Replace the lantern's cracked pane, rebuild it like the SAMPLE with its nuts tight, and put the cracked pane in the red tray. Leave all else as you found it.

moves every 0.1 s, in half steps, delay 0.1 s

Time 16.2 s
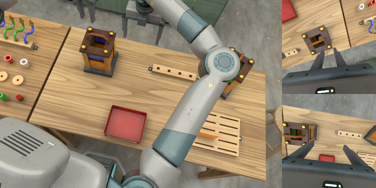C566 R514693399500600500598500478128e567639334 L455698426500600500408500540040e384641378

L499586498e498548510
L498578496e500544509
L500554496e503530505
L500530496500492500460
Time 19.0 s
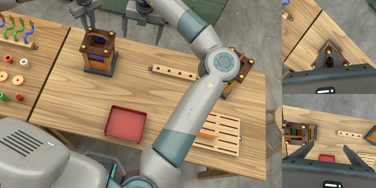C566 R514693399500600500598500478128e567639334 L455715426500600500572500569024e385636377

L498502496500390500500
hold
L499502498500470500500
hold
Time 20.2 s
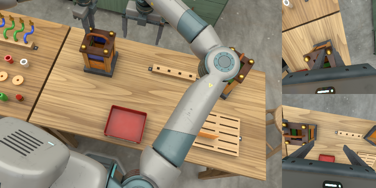C566 R514694399500600500598500478128e567639334 L455716426500600500546500589034e386635376

L498496496500654500500
L499498498500654500500
L499498498500654500500e502530508
L499498498500654500500
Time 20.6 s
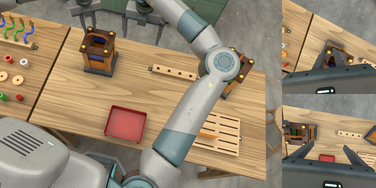C566 R514693399500600500598500478128e567639334 L455715426500600500596500526034e384638377

L499498498500654500500e503524505
L499498498500654500500
L498498496500654500500e504520504
L500500496500656500500
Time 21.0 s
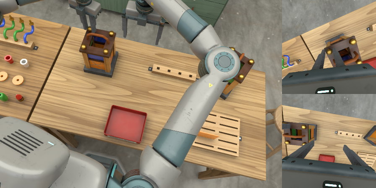C566 R514693399500600500598500478128e567639334 L454715426500600500584500446034e384642378

L499498498502656499500e504518504
L501498497502656499500
L499498498502654499500
L499498498500654500500e504518503
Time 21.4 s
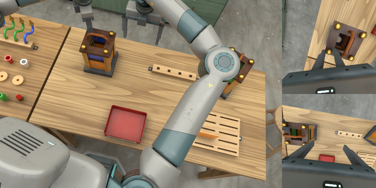C566 R514694399500600500598500478128e567639334 L454715426500600500506500400034e383645379

L498498496500654500500
L499498498500654500500
L499498498502654499500e507518505
L499500498500656500500
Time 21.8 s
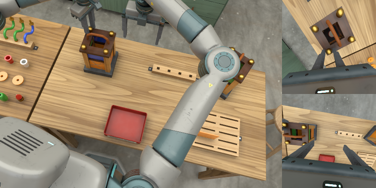C566 R514694399500600500598500478128e567639334 L454715426500600500430500428034e383648379

L499498498502656499500e506512504
L499498498500656500500
L501496497502646499500
L500498496500608500500
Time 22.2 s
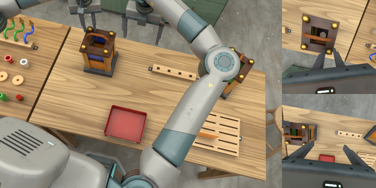C566 R514694399500600500598500478128e567639334 L454715426500600500400500504034e383650379

L498500496500556500466
L498498496500482500500e507500501
L499498498500418500500
L499498498500374500500e508486498
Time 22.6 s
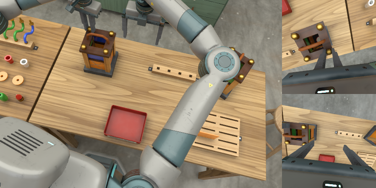C566 R514694399500600500598500478128e567639334 L454715426500600500406500534024e383650379

L499498498500356500500
L499498498500348500500
L499498498500346500500e509492500
L497498499500346500500
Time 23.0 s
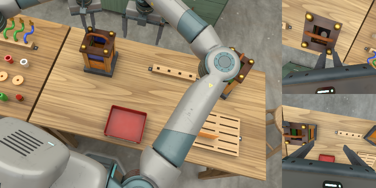C566 R514694399500600500598500478128e567639334 L455715426500600500406500465024e383648379

L497498499501346502500e508490498
L497498499501346502500
L497498499501344502500e510486497
L497498499501344502500
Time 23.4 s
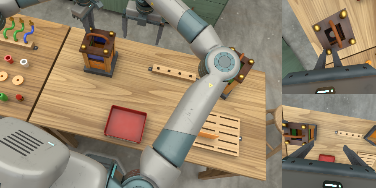C566 R514693399500600500598500478128e567639334 L455715426500600500463500407024e383646379

L497498499500344500500e510482497
L496498497500346500500
L496498497500346500500
L498498496500346500500e511488499
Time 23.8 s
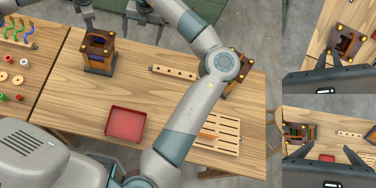C566 R514694399500600500598500478128e567639334 L455715426500600500545500410024e383644378

L498498496500344500500
L498498496500344500500e514480497
R498498496 L498498496498344501500
L498498496498346501500
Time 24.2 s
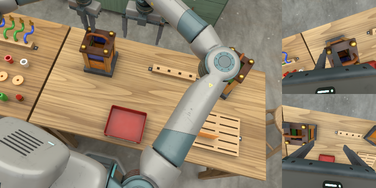C566 R514694399500600500598500478128e567639334 L455715426500600500596500473024e383641378

L499498498498346501500e516484496
L499498498500346500500
L498498496500344500500e519480497
L498498496500344500500
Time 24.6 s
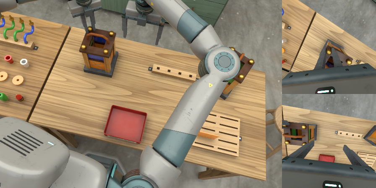C566 R514694399500600500598500478128e567639334 L455715426500600500579500562024e385636377

L499498498500352500500e518480495
L499498498500392500500
L499498498500436500500
hold
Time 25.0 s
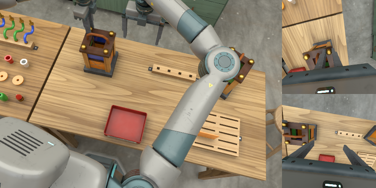C566 R514694399500600500598500478128e567639334 L454715426500600500518500598024e386633376

hold
hold
hold
L499498498500546500510
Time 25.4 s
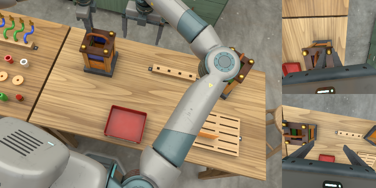C566 R514694399500600500598500478128e567639334 L454715426500600500510500599024e386633376

L499498498500594500500e504522507
L498498496500632500500
L498498496500646500500
L499498498500652500500e502528508
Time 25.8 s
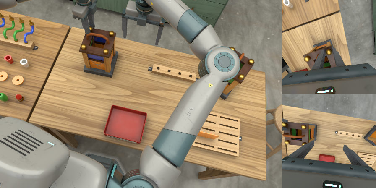C566 R514694399500600500598500478128e567639334 L454715426500600500555500584034e385636377

L498498496500654500500
L499498498500654500500
L499498498500654500500e504526507
L499498498500654500500
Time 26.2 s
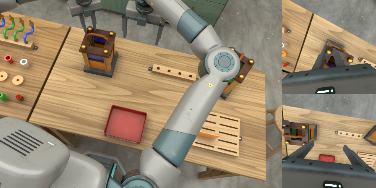C566 R514694399500600500598500478128e567639334 L454715426500600500599500516034e384640377

L499498498500654500500
L498498496502656499500e501524506
L498498496502656499500
L498498496502656499500e505520506
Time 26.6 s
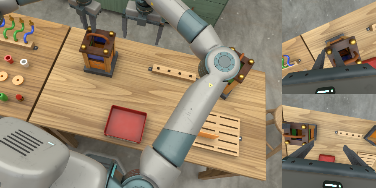C566 R514694399500600500598500478128e567639334 L454715426500600499584499446034e383642378

L501498497500654500500
L501498497501654502500e508514503
L501500497500654500500
L499498498500654500500
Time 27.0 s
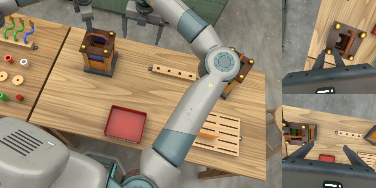C566 R514694399500600500598500478128e567639334 L454715426500600500506500400034e383645379

L499498498500654500500e506518504
L499498498502654499500
L498498496502656499500
L498498496500656500500e504518503
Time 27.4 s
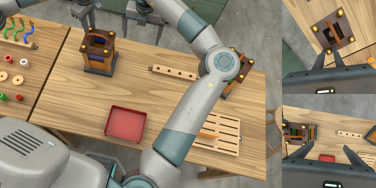C566 R514694399500600500598500478128e567639334 L454715426500600500430500428034e383648379

L499498498500656500500
L499498498500654500500e511510504
L501498497500646500500
L499498498500608500500
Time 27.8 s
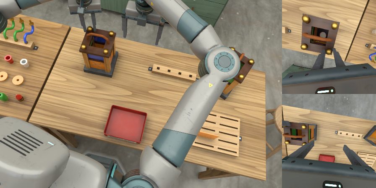C566 R514694399500600500598500478128e567639334 L454715426500600500400500504034e383649379

L499498498500556500466
L499498498500482500500
L499498498502418499500e504496500
L499498498502376499500
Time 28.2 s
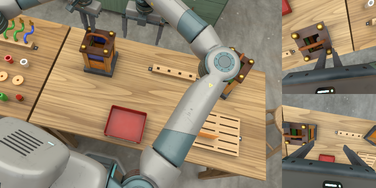C566 R514694399500600500598500478128e567639334 L455715426500600500406500534024e383650379

L499498498502356499500e506488499
L498498496500348500500
L499498498500346500500
L499498498500346500500e508490498
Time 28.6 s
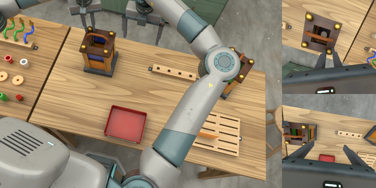C566 R514694399500600500598500478128e567639334 L454715426500600500406500465024e383648379

L499498498500346500500
L499498498500346500500e508488498
L499498498500344500500
L499498498500344500500e508488498
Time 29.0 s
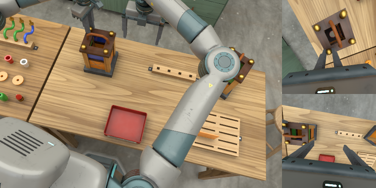C566 R514694399500600500598500478128e567639334 L455715426500600500473500404024e383646379

L499498498500344500500
L499498498500346500500e510484497
L499498498500346500500
L499498498500346500500
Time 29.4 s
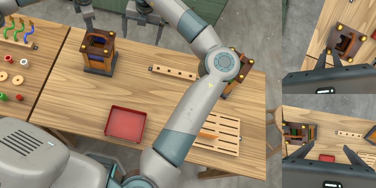C566 R514694399500600500598500478128e567639334 L455715426500600500554500416024e383643378

L499498498500344500500e513484498
L499498498500344500500
L499498498500344500500
L498498496500346500500e514480497
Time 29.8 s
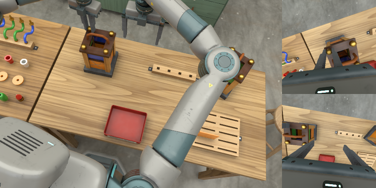C566 R514693399500600500598500478128e567639334 L455715426500600500599500483024e384640378

L498498496500346500500
L498498496500346500500
L499498498500344500500e516482496
L497498499500344500500
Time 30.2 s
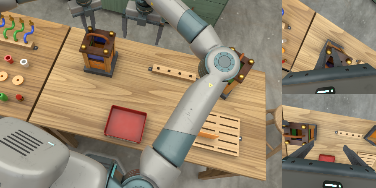C566 R514694399500600500598500478128e567639334 L455715426500600500585500553024e384637377

L499498498500352500500
L497498499500392500500e514488497
L499498498500436500500
hold
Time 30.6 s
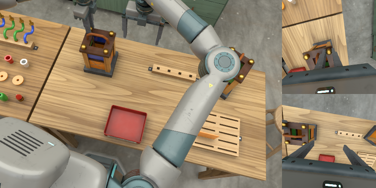C566 R514694399500600500598500478128e567639334 L455715426500600500518500598024e386633376

hold
hold
hold
L498498496500546500510
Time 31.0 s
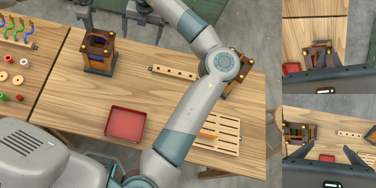C566 R514694399500600500598500478128e567639334 L455715426500600500511500599024e386633376

L496498497500594500500e499522507
L498498496500632500500
L499498498500646500500
L499498498500652500500e502528508
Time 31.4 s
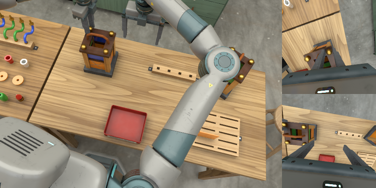C566 R514694399500600500598500478128e567639334 L454715426500600500546500589034e385635376

L499498498500654500500
L499498498500654500500
L498498496500654500500e504524507
L499498498500654500500
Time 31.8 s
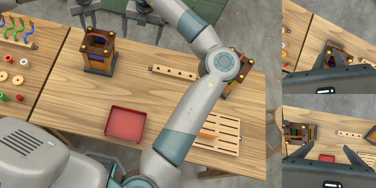C566 R514694399500600500598500478128e567639334 L454715426500600500599500516034e384640378

L499498498500654500500
L499498498500654500500e504522504
L501500497500656500500
L498500496502656499500
